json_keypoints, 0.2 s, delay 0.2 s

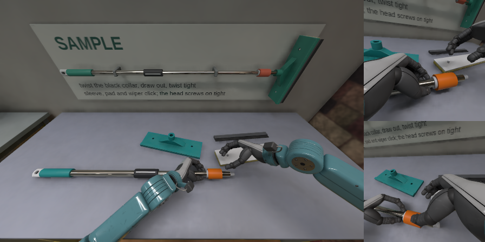R 424 -170 112, -13 73 -67, 97 -4 -24, 57, tips 15 11 124, 22 83 126, 4 83 125. L 402 -83 39, 2 -76 -65, -100 -3 0, 13, tips 7 -32 124, 21 -60 125, 4 -60 125. Base. Head 0 41. Camera 167 0 532, 75 0 -66, 0 -100 0
{"right": {"points": [439.8, -257.3, 192.2, 386.6, -168.2, 120.7, 461.7, -171.7, 102.3], "thumb": [15.4, 10.6, 124.4], "index": [21.6, 82.9, 125.6], "middle": [4.2, 83.0, 125.5]}, "left": {"points": [399.6, 8.6, 116.6, 385.5, -83.4, 39.1, 418.5, -82.5, 39.0], "thumb": [6.9, -32.0, 123.5], "index": [21.2, -60.4, 124.6], "middle": [3.8, -59.6, 125.3]}, "base": [0.0, 0.0, 0.000], "head": [0.001, 0.720]}

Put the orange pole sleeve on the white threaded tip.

{"right": {"points": [468.1, -226.3, 179.1, 430.6, -124.9, 114.1, 507.2, -133.4, 103.2], "thumb": [15.5, 10.3, 124.4], "index": [21.5, 82.3, 125.7], "middle": [4.2, 83.2, 125.5]}, "left": {"points": [393.1, 7.2, 102.5, 375.2, -83.3, 23.4, 412.7, -82.9, 23.4], "thumb": [6.6, -29.5, 123.7], "index": [21.5, -62.3, 124.4], "middle": [3.7, -62.5, 125.3]}}
